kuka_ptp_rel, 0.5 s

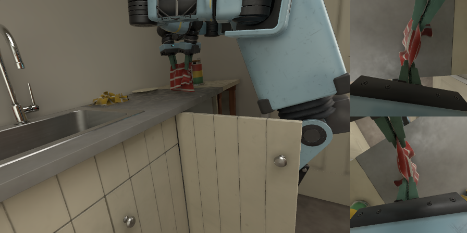R joints 117 15 -93 78 110 -95 -101, 494 -45 1061, -20 3 -98, 27 96 -2, 4. L joints 117 15 -90 116 79 -86 87, 401 -19 1052, 30 -10 -95, -27 -96 2, 4. Torso joints 468. Base. Camera -70 836 1064, 55 -80 -26, -84 -53 -12

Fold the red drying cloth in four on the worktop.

R: PTP_REL {A1 1.69, A2 5.45, A3 -0.10, A4 11.53, A5 2.27, A6 3.08, A7 24.52}
R: GRIP(0.1)
L: PTP_REL {A1 -0.71, A2 7.47, A3 2.14, A4 6.82, A5 3.18, A6 5.47, A7 -17.64}
L: GRIP(0.8)
